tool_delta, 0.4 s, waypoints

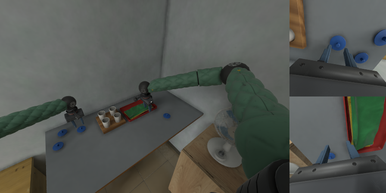R 26 624 707, 12 99 8, -59 0 81, 53. L -494 680 584, 0 100 0, -81 0 -58, 41. Base. Camera 744, 0 58 81, 100 0 0

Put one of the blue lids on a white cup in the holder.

R419455525500509500496 L500499500 B500500500
